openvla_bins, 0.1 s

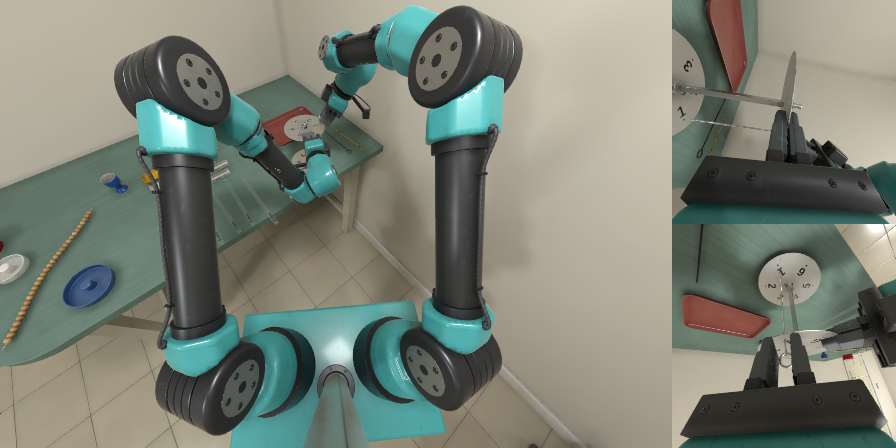R -34 -355 751, -50 40 77, -7 86 -50, 18. L -91 -286 742, -31 -82 48, 0 -51 -86, 1. Camera 664, 0 -50 -86

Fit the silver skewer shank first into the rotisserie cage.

128 129 129 128 128 128 0 128 128 128 128 128 128 0
